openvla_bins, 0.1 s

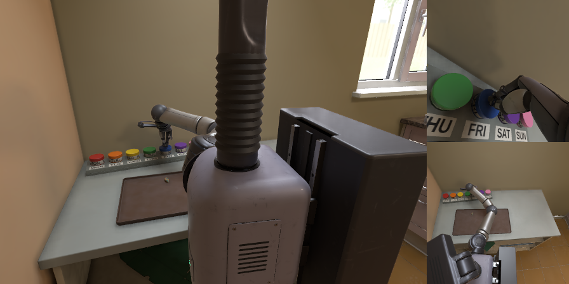R -224 12 1098, -2 93 37, 4 -36 93, 0, tips 12 38 104, 20 42 105, 5 40 104, -9 35 49. Base. Camera 461, 0 -94 -35

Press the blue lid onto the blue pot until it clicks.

128 127 128 128 128 128 0 128 127 128 128 128 128 128 128 128 128 128 128 128 128 128
